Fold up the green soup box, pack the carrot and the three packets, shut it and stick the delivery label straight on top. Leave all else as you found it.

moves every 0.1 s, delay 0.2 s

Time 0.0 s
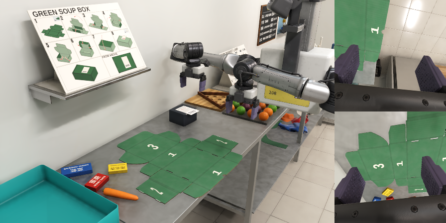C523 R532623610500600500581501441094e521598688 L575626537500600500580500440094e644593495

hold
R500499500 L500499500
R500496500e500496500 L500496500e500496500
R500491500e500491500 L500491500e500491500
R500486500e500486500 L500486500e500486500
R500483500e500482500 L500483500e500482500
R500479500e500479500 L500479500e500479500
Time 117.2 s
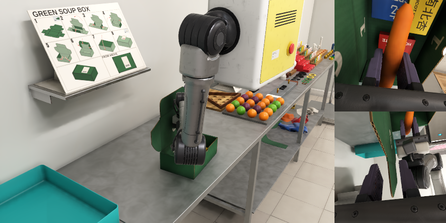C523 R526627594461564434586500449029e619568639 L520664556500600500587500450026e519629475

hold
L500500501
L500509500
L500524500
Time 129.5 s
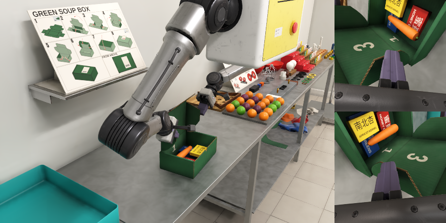C523 R541646590457564436464423447000e630573624 L505646529533565569471576442000e472585423

R473494525 L465495512e472483516
R465497503 L481497529e484501527
R472499487 L498498531e498512524
R484500482 L508500523
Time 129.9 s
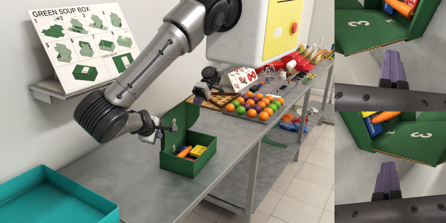C523 R532643601457564436464423447000e623575626 L491643531533564569471576442000e460578427

R492501481 L513501516
R492500483 L512500515
R492499485 L510499514
R494500486 L509500512
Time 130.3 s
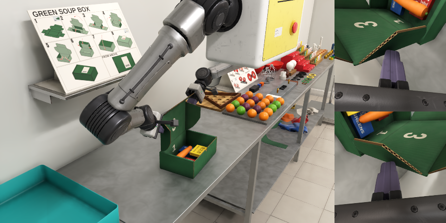C523 R526643593458564436464423447000e619577625 L495643540534565568471576442000e463584433

R498501490e498500501 L508501506
R503503490 L510503501
R511505486 L517506496
R519508482 L525508492
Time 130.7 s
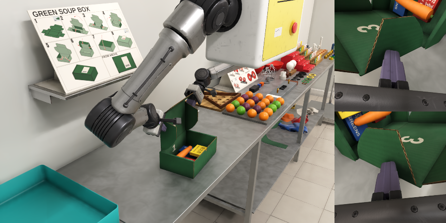C523 R526643591457565437464424446000e619577625 L497643541533565569471576442000e465586434

R523511479 L530511489
R522514479 L529513490
R520515479 L527515492
R518517480 L526517492
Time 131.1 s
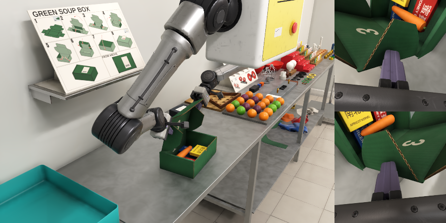C523 R536646586457564437464423446000e626576624 L506646535532565569471576442000e472589429

R517519481 L524519493
R516521483 L522521494
R513522484 L519522496
R511523485 L517523497
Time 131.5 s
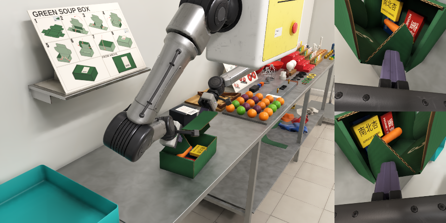C523 R544654581457565437464424446000e630578621 L515654531533565569471576442000e479592426

R509525487 L515524498
R507524488 L513524499
R503516490 L510515501
L506506503
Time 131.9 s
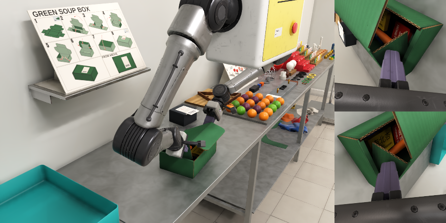C523 R548662579457565437464424446000e632582616 L519662528533565569471576442000e484595426

hold
hold
R506501506 L497500492
R513498517500499500510 L489500483
